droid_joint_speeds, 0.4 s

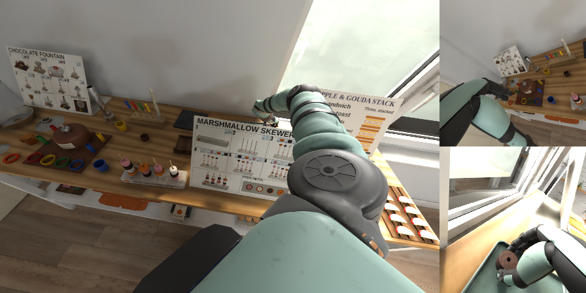R joints 67 72 -118 52 -112 64 -49, 406 -710 20, 23 -20 -95, -67 -74 0, 28, tips 12 19 104, 18 60 105, 4 60 105. L joints 136 74 -81 112 136 -107 103, 414 145 519, 0 0 -100, -100 0 0, 81, tips 13 10 103, 18 -89 104, 3 -90 105. Torso joints 264. Base. Head -39 47. Camera 108 -52 605, 46 -43 -78, -62 -78 7

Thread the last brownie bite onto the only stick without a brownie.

[0.09, 0.08, -0.03, 0.11, -0.05, 0.05, 0.00, 0.86, 0.002, 0.014, -0.005, 0.000, -0.007, -0.002, 0.000, -0.001, -0.002, 0.00, 0.00, 0.00, 0.00, 0.00, 0.00, 0.00, 0.00, 0.000, 0.000, 0.000, 0.000, 0.000, 0.000, 0.000, 0.000, 0.000, 0.000, 0.000, 0.000, 0.000, 0.00, 0.00]
